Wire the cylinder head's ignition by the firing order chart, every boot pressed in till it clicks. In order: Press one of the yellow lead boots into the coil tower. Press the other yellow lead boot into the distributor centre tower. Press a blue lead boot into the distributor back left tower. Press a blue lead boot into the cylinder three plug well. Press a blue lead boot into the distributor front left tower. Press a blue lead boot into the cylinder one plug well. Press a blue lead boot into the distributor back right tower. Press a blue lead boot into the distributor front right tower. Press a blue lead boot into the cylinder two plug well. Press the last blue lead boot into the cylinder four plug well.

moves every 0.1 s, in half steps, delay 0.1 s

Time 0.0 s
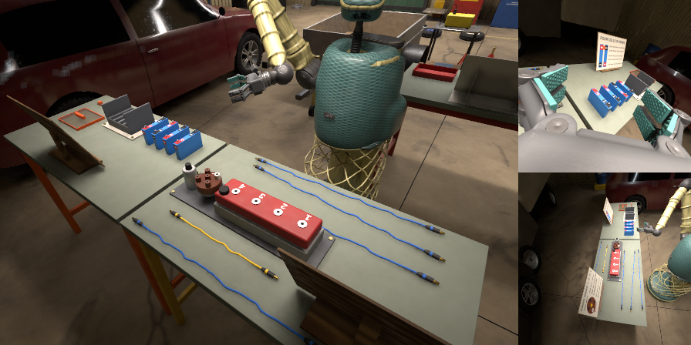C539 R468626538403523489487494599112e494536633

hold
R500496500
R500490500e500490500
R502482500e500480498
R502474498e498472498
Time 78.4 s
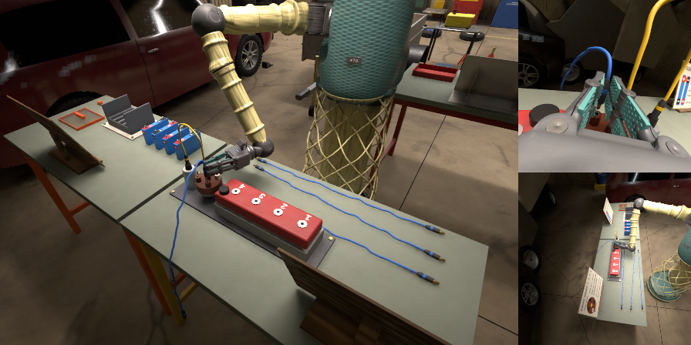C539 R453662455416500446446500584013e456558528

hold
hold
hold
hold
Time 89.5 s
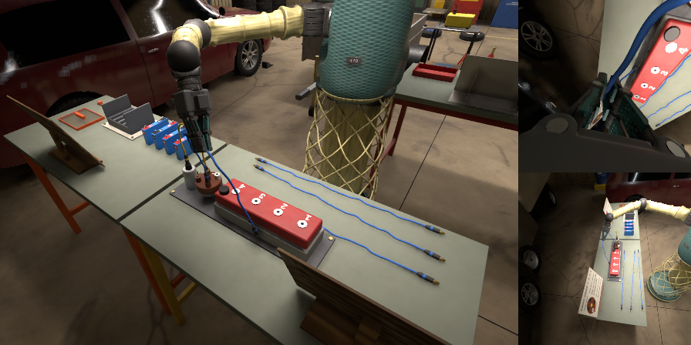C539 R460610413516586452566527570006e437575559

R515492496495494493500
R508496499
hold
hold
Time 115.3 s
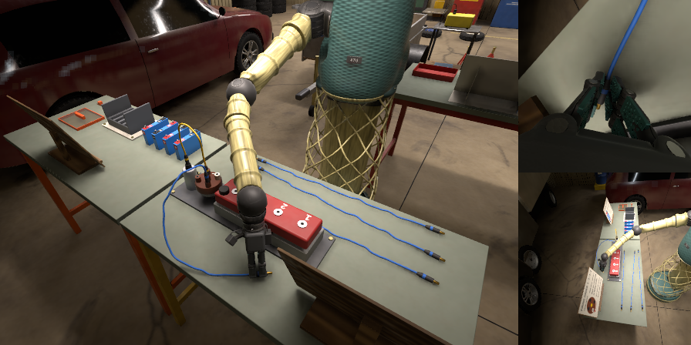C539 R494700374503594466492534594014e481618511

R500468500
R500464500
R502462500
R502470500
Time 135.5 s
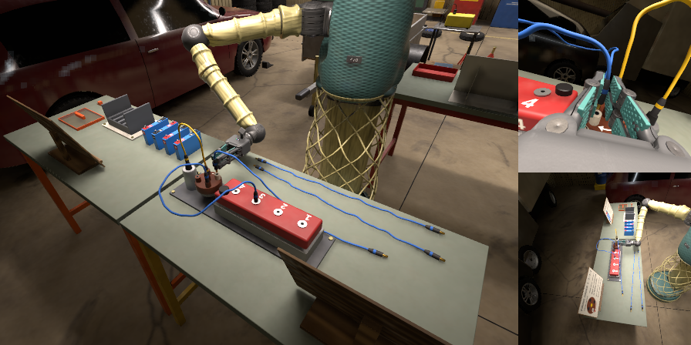C539 R459663466441500419419501559014e431585582

R500508500
R500510500
R500510500
R500510500
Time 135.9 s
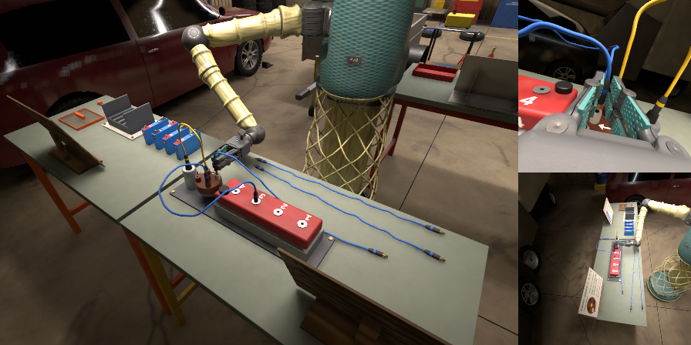C539 R458664466441500419419500559014e432586581

R502510500
R502510500
R502510500
R500514500
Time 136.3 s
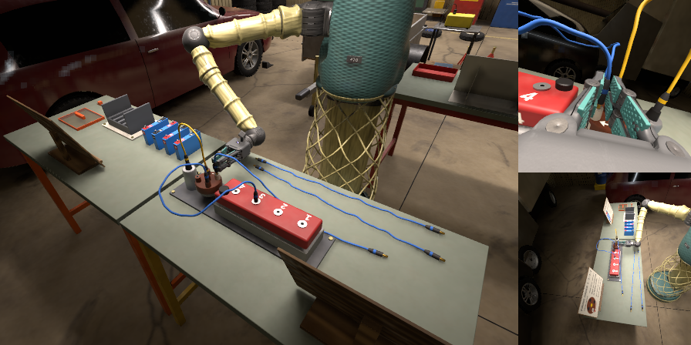C539 R459666467441500419419501559014e432587580

R500514498
R500514498
R500514498
R500518498
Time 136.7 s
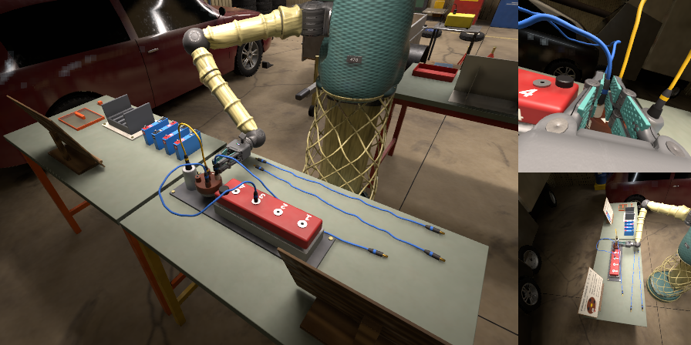C539 R459668467441499419419500559014e432588579

R498520498
R498522498
R498522500
R498526498
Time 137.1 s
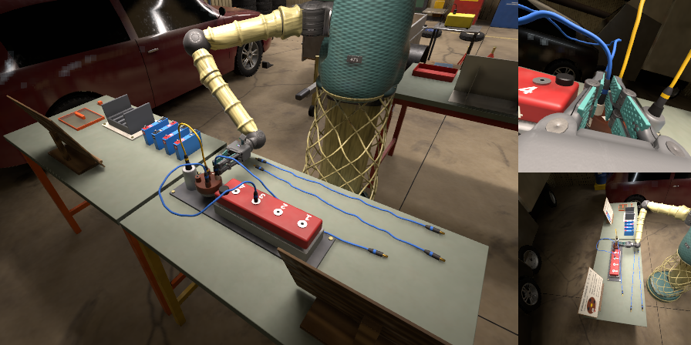C539 R459669467441498419419500559014e433589578

R498502498502500498500
hold
hold
hold
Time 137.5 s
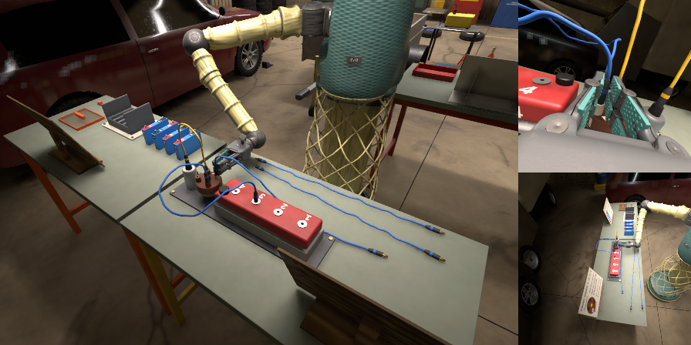C539 R459669467441499419419500559014e432589578

hold
hold
R500498498
R500496498502500498500
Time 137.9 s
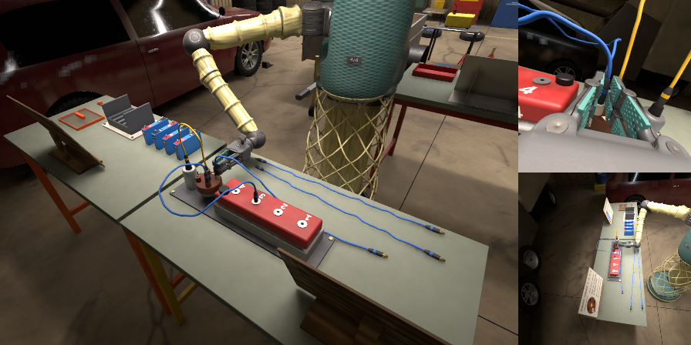C539 R459669467441499419419500559014e432589578

hold
hold
hold
R500496498498500502510
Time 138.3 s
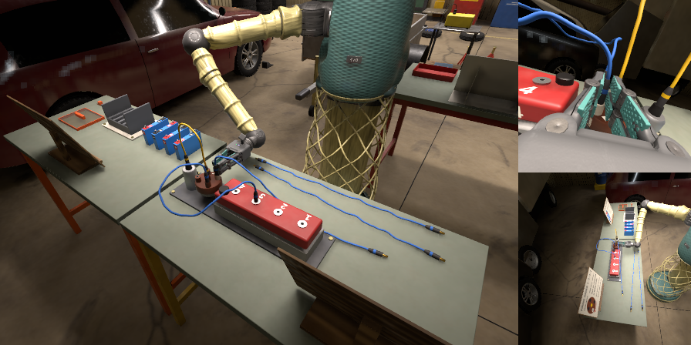C539 R459669466441501419419500559014e432588579

R502498500
R505498505
R510496513500500498500
R521488525501502494500
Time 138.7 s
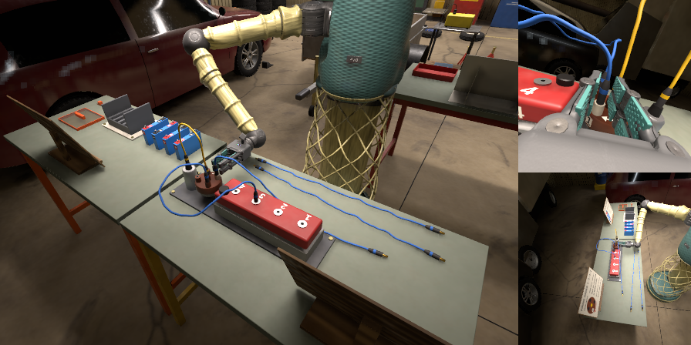C539 R459669467441500419419501559024e432588579

R536480535501506490500
R555472529500508484500
R571470517501512478500
R584474492501516474500
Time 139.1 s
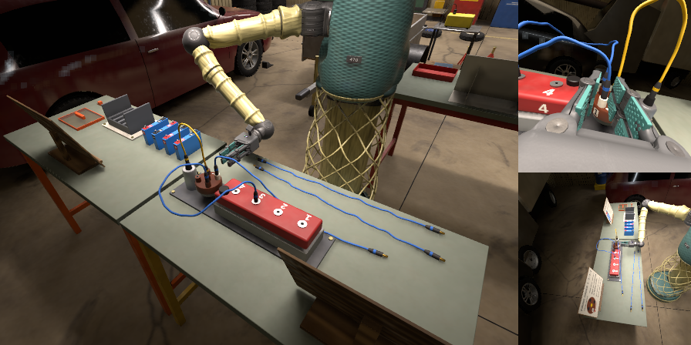C539 R468664473438507422423509563024e432588581

R593482467501516472500
R597488451502516470500
R597490445502516470503
R598494443502516470500
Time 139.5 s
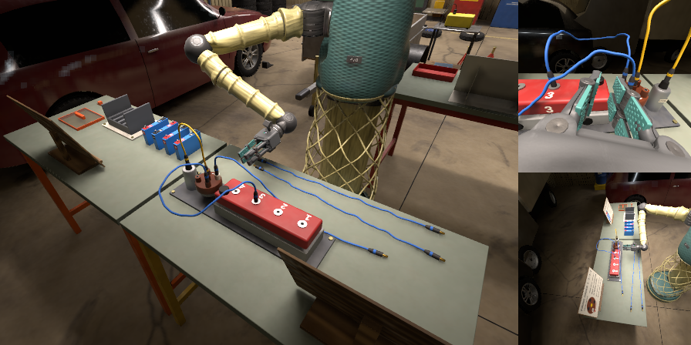C539 R488660466432522430434524572024e436591566

R596494441502516470503
R594496439502516470500
R592496439502516470500
R592498439502516470500
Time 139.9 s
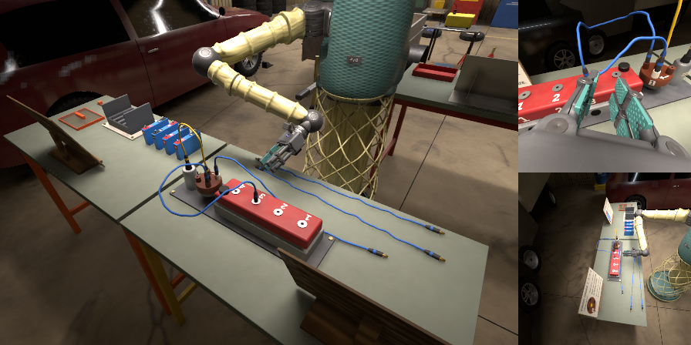C539 R509659453431539440451536579029e447598544

R592498439500516470503
R594500441500516470500
R594500439502514470500
R592502439502514470500
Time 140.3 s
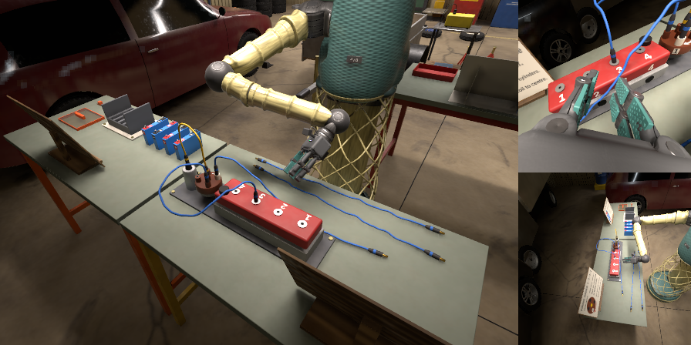C539 R529659439434555449471545585032e461607527

R592502439500514470504
R592506441500514470500
R592510439502516470500
R592514439502516470500
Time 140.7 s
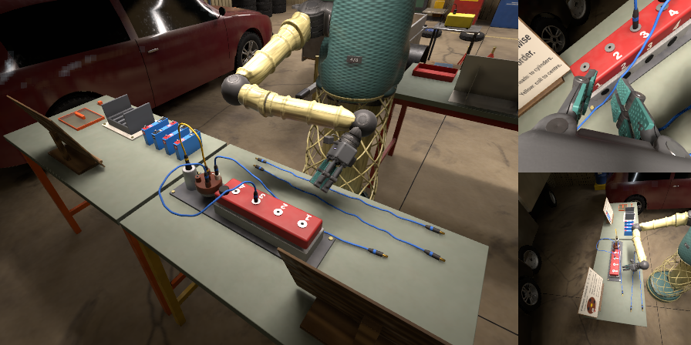C539 R550660426443570457493548588036e477615514

R592518441499514472500
R590524442499514472500
R588532442500514470500
R581546445498514469500
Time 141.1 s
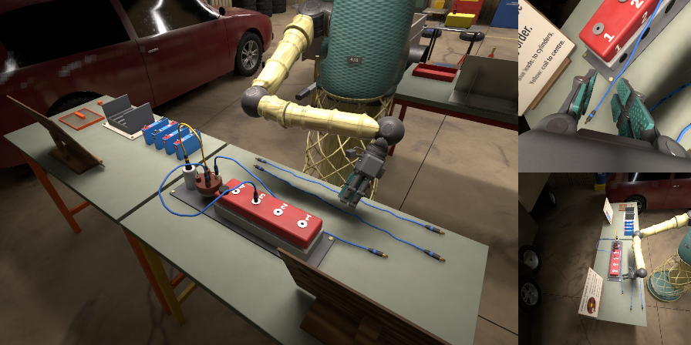C539 R570665412456582465514545588036e495623504

R575558447498514469500
R563568449500514470500
R552576454499514472500
R537576462497512475500
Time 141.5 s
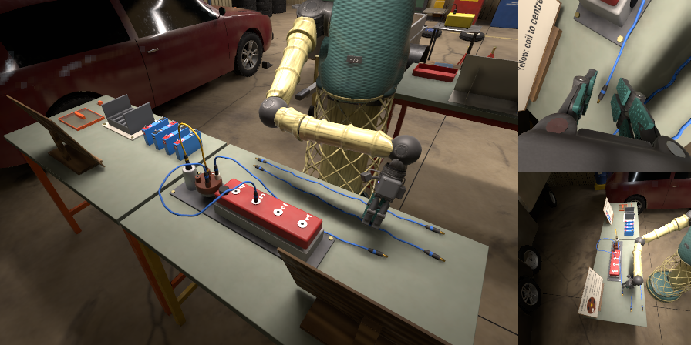C539 R585678401472591470535539585036e512633500

R522570468498510480500
R509556477498506486500
R502540484497502492500
R497524492
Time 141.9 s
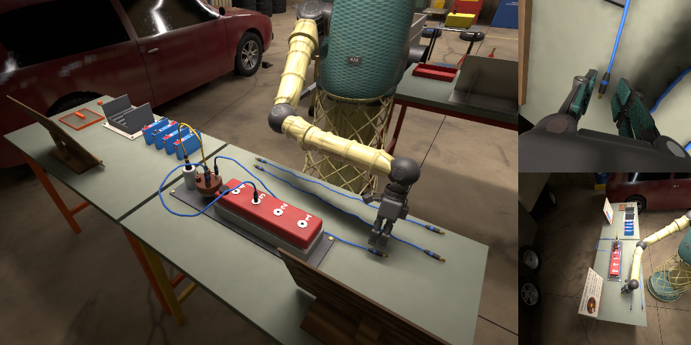C539 R590692394482594472546533582036e520640500

R497510496
R498504498
R498502500
hold
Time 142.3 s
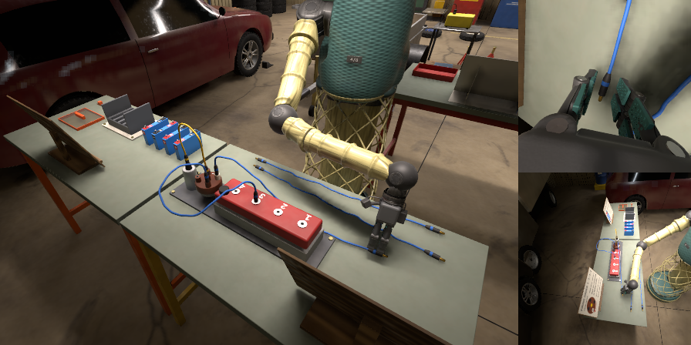C539 R590695393483594471546534582036e521641501

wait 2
R498502500500500500494
R498506500
R496508502500500500491
R496508502
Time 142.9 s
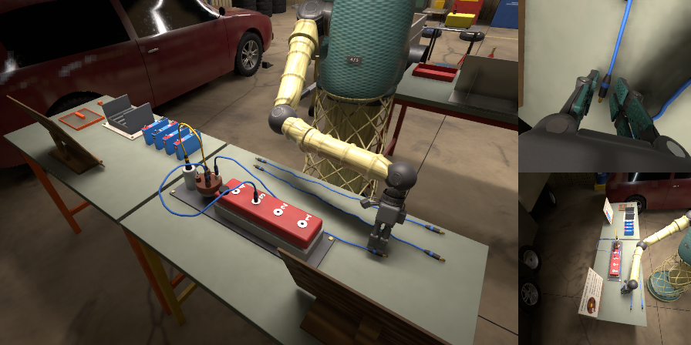C539 R590695393483594471546534582030e521642501

R496508500
R498508498
R498510498
R500510498
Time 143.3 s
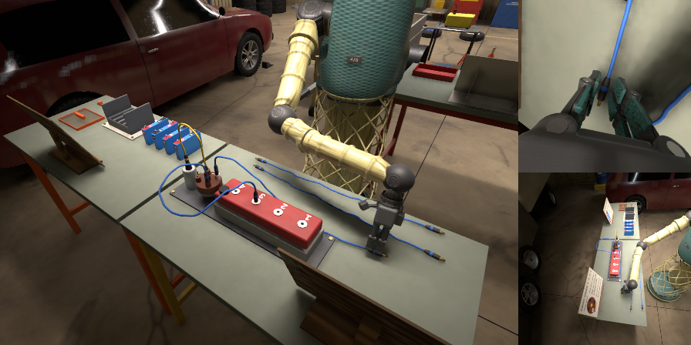C539 R589697393483594471546534582025e520642502

R498508498
R498508498
R498510498
R500510498
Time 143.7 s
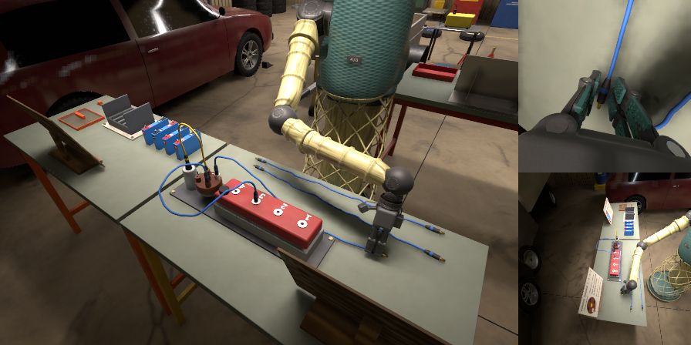C539 R588699393483594471546534582025e521643502

R500500500
hold
R500500500
hold
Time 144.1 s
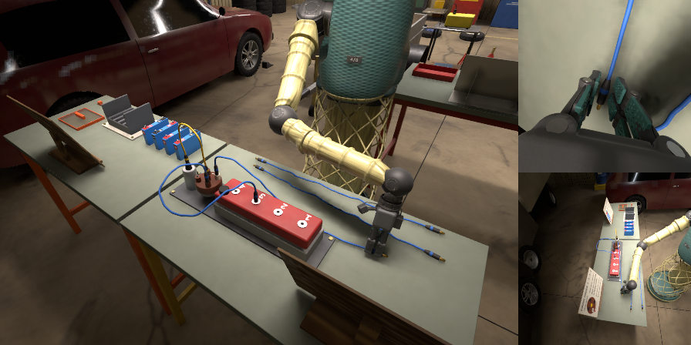C539 R588700393483594471546534582025e521643502

hold
hold
R500502500
R500504500500500500475
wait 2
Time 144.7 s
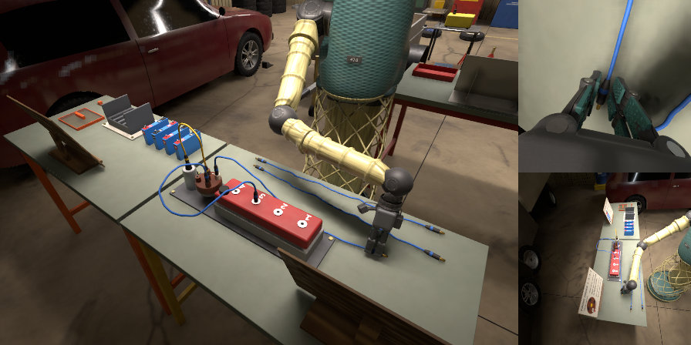C539 R588700393483594471546534582016e521643502

hold
R500500500
R500490500
R500480500
R500470500
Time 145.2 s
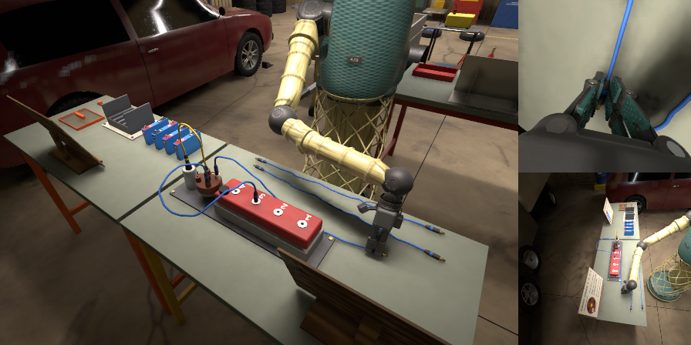C539 R588699393483594471546534582014e521643502

R500464500
R500464500
R502468500
R502480500
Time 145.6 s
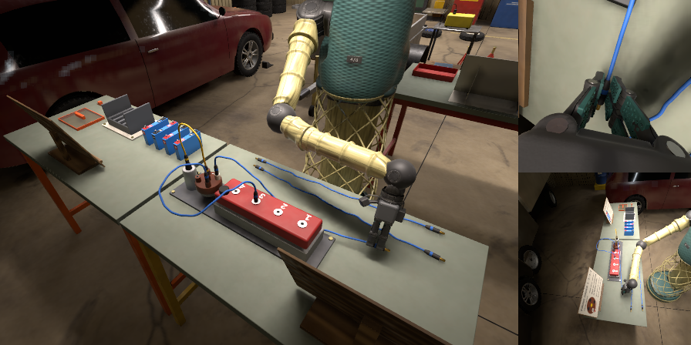C539 R588691393483594471546534582014e519640501

hold
hold
R500492500502498500500
R498482500506496503500
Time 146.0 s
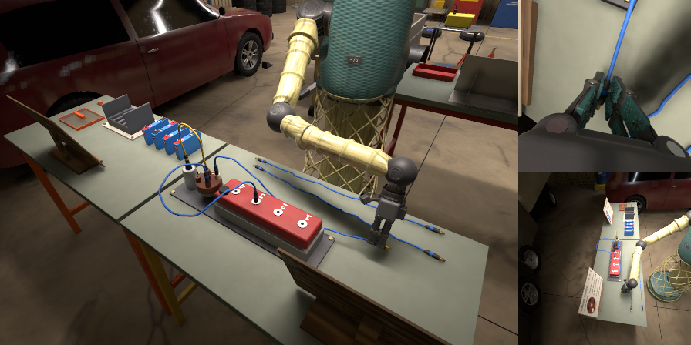C539 R588690393483594471546533582014e519639500

R496470500511492509500
R494460501514488514500
R490450501520484517500
R484448502524480519500
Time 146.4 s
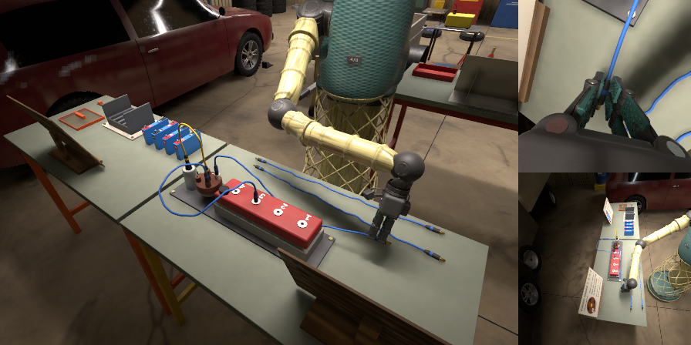C539 R587682393478595478537529588014e520634497

R482446502524480519500
R482446500524480519500
R480446500526480521500
R478446501526480521500e518434472
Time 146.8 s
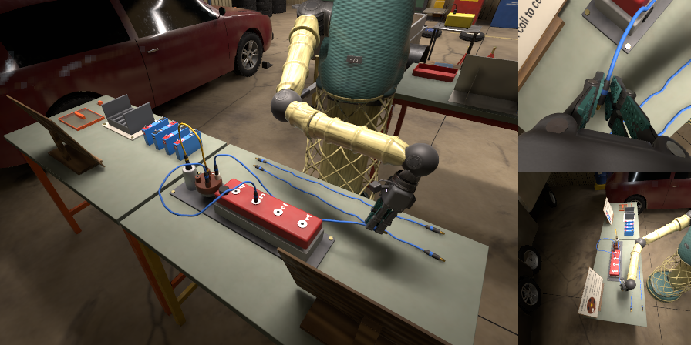C539 R583671393467594491519516597014e523622490

R476446501526480521500e509416473
R474448501526480519500e507402473
R474448501524480519500e511398473
R472448501524480519500e515402478
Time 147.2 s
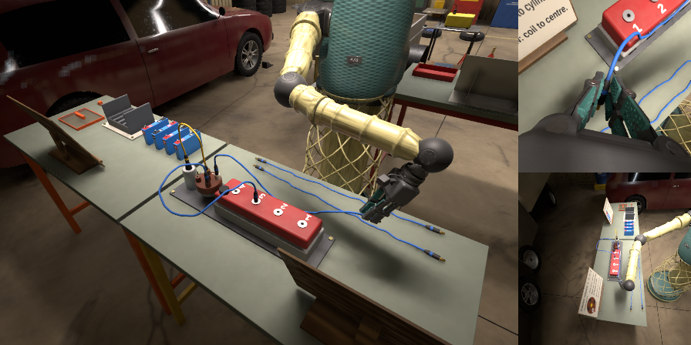C539 R578660393453588502502499600014e526604484

R468450500526480519500e518408484
R466452500526480519500e522412487
R464454500524480519500e524412489
R462458499524480519500
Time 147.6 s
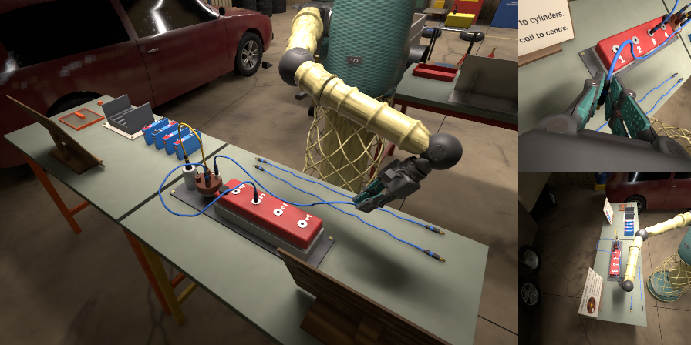C539 R570649394440579509487479597014e529584480

R456460499524480519500e525418497
R454468500524478521500e531412498
R452468500524480519500e530424500
R451476502524480519500e518450502
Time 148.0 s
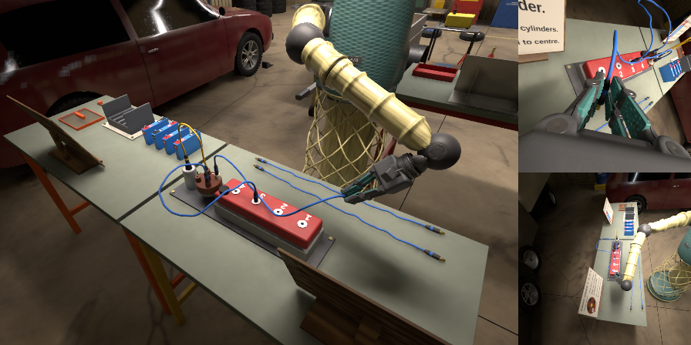C539 R560642394427567511477459588014e535566479

R448482500524480519500
R445492501522480519500
R447498504516478518500
R453502506506478517500
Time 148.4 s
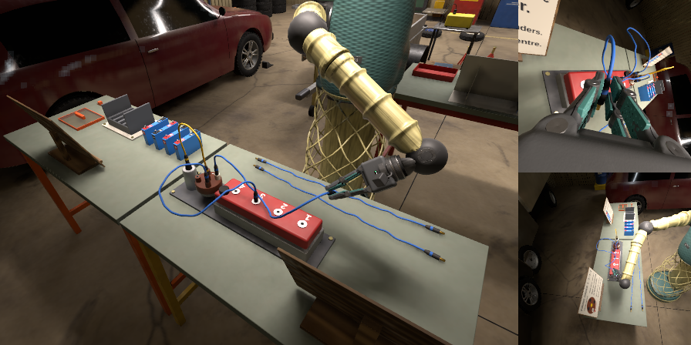C539 R549639394416554510471441576014e536559479

R461508509492478513500
R469514510483478508500
R475516509477478503500
R481518508473478503500
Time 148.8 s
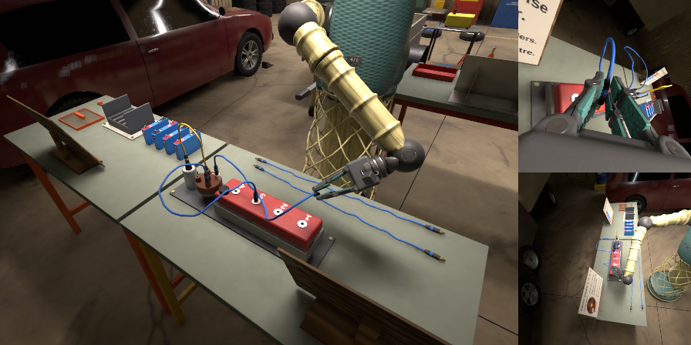C539 R540641396412546491463444574014e529553482

R483520510469478502500
R487522510469478502500
R487522510471478503500
R489524511471476503500
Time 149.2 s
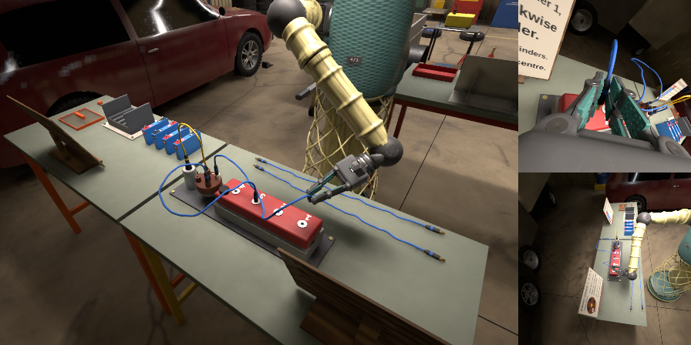C539 R537646398415540467451460578014e521549485

R489524509470476500500
R491524509470478500500
R491526509469478502500
R493526509469478504500
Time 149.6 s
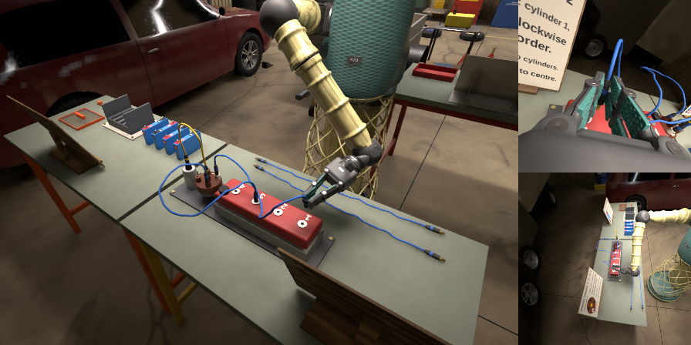C539 R534651400422529444438478575014e515549487

R495526507469478502500
R495526507471478503500e478538501
R493526505473478503500e478542501
R493526505473480503500e488540499
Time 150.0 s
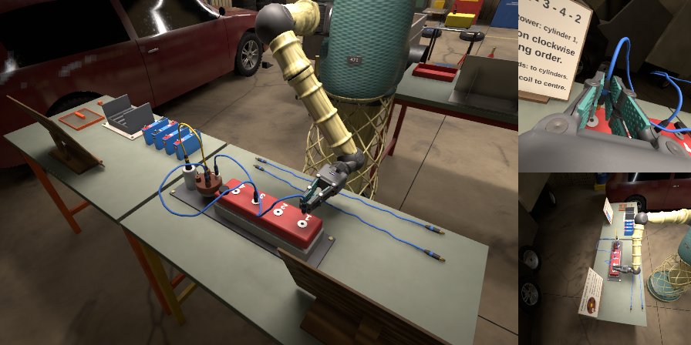C539 R533657401432513427426492567014e512554487

R496522503477484503500
R500522504486490502500
R502514502492494501500
R500510502
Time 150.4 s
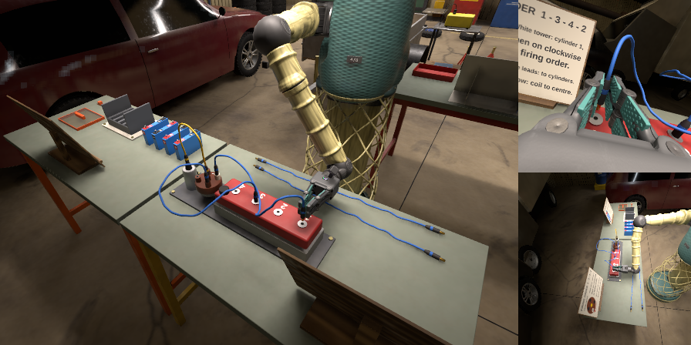C539 R533662402440501420420500560014e510562487

hold
R500502500
hold
hold
R500500500
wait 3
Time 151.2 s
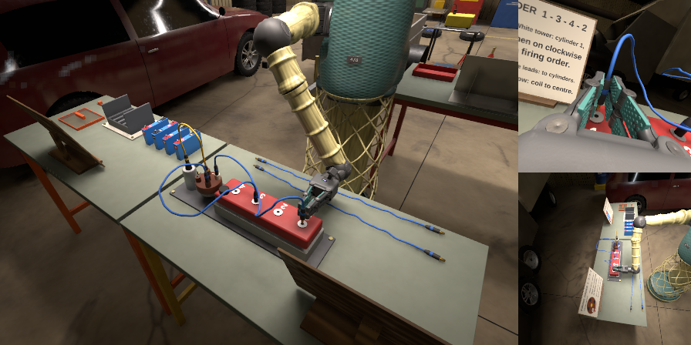C539 R532663402441500419419501559014e510563486

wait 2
R500502502
R502506502
R502508504
R500510504
R500510504
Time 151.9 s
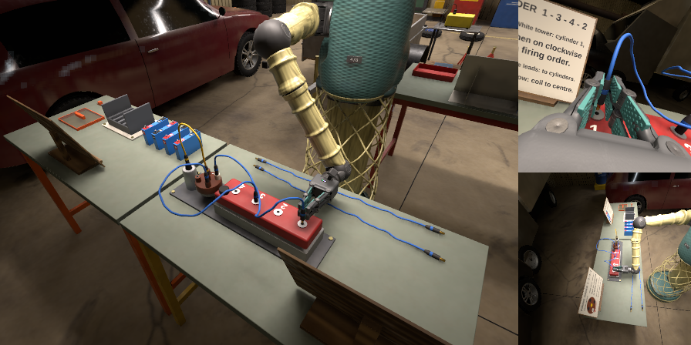C539 R532665402441500419419501559014e510564486

R500510502
R502510500
R502510500
R500510500
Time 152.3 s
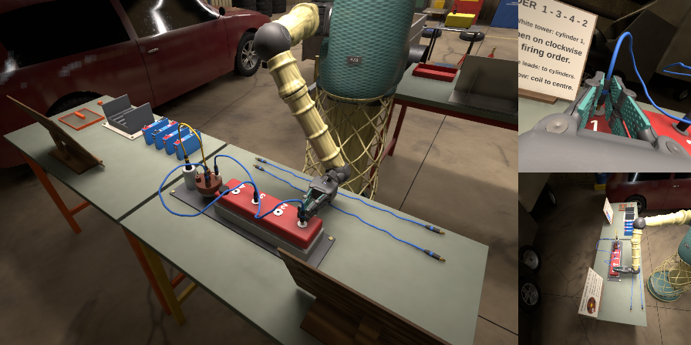C539 R533667403441500419419501559014e510566486

R498512500
R500514500
R500514500
R500512500
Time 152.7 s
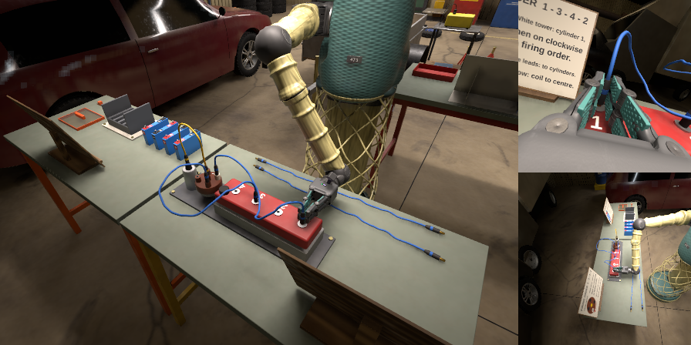C539 R533669403441500419419501559014e511568486

R498516500
R498520498
R498522498
R498520498
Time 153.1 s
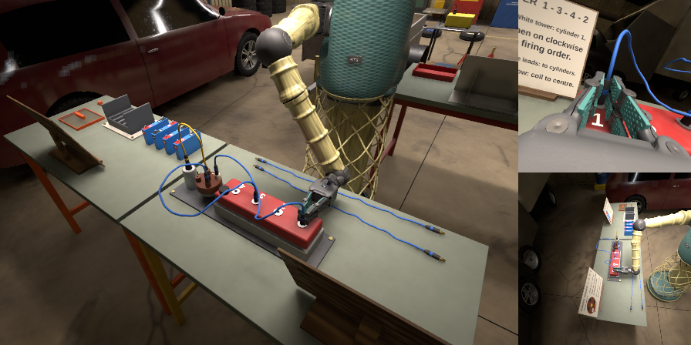C539 R533670403441499419419501559014e511570486

R498524498e505510495
R498528498
R498504498502500498500
hold
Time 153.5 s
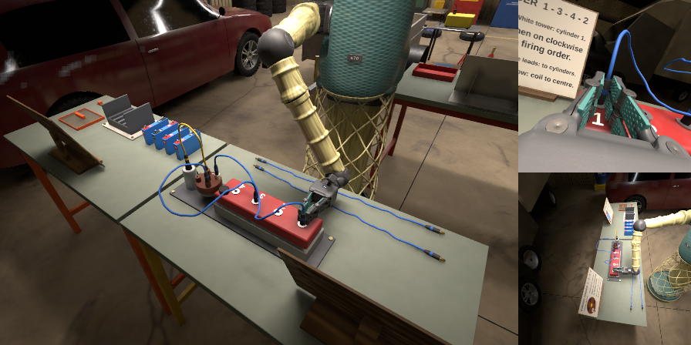C539 R533670403441498419419501559014e512571485

hold
hold
hold
hold
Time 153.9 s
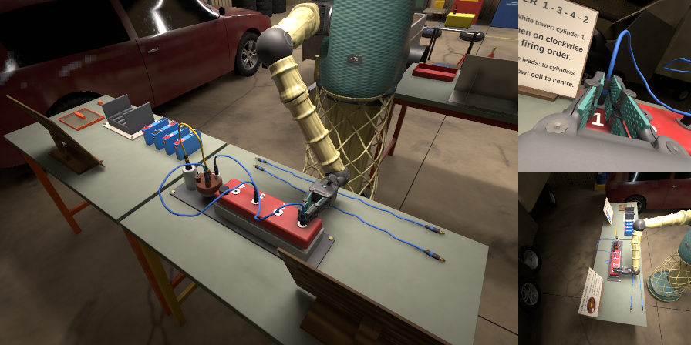C539 R533670403441499419419501559014e512570485

R498500498502500498500
R498496498
hold
hold
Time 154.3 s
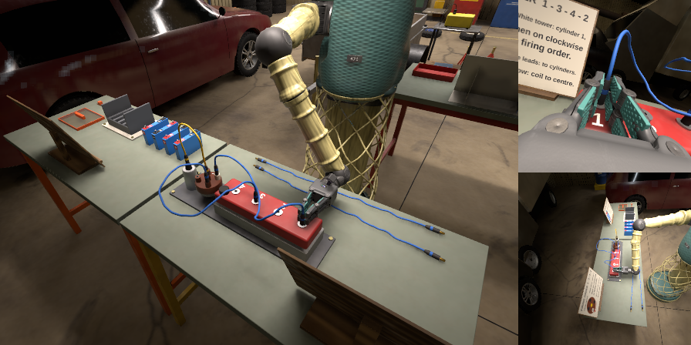C539 R533670403441501419419501559014e511569485

hold
R498498500500500500510
R500498500
R503498504
R509498511
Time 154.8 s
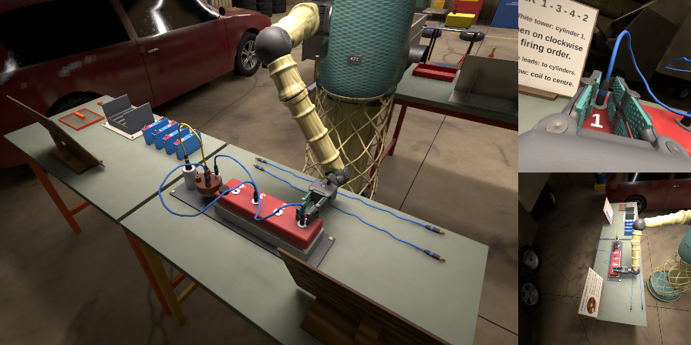C539 R532670403441501419419501559024e511569486

R516494520502494502500
R521490527504488502500
R523484529508482503500
R522480531512476503500
